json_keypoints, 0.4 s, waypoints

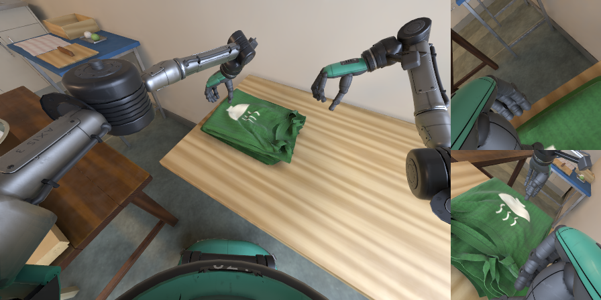R 594 -284 950, -7 17 -98, 32 94 14, 21, tips 35 0 123, 19 30 114, 5 42 119, -13 48 122, -27 50 109. L 667 43 893, 1 -12 -99, -50 -86 10, 46, tips 15 -16 125, 21 -77 126, 4 -78 125, -12 -78 121, -27 -80 109. Base. Head 3 46. Camera 143 4 1264, 58 4 -81, 5 -100 -1
{"right": {"points": [602.4, -304.3, 1067.9, 587.0, -303.4, 947.2, 600.0, -264.8, 952.8], "thumb": [35.4, 0.3, 123.0], "index": [19.0, 30.3, 113.5], "middle": [4.5, 42.5, 118.9], "ring": [-13.0, 47.7, 122.1], "little": [-27.2, 49.8, 109.4]}, "left": {"points": [666.0, 57.9, 1011.7, 650.2, 14.5, 896.1, 683.6, 71.5, 889.2], "thumb": [14.9, -16.0, 124.6], "index": [20.7, -77.3, 125.5], "middle": [3.8, -77.5, 125.3], "ring": [-12.3, -78.0, 121.4], "little": [-27.5, -79.9, 109.0]}, "base": [0.0, 0.0, 0.000], "head": [0.051, 0.798]}

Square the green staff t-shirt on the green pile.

{"right": {"points": [602.3, -304.4, 1068.0, 586.9, -303.5, 947.2, 600.0, -264.7, 952.9], "thumb": [35.5, -0.4, 123.0], "index": [18.7, 30.1, 113.2], "middle": [4.6, 42.3, 118.8], "little": [-27.1, 49.7, 109.4]}, "left": {"points": [663.8, 55.9, 981.0, 649.5, 14.5, 864.4, 683.2, 72.0, 859.0], "thumb": [14.7, -16.1, 124.6], "index": [20.7, -77.4, 125.5], "middle": [3.7, -77.7, 125.4], "ring": [-12.2, -77.8, 121.4], "little": [-27.7, -79.4, 109.3]}}
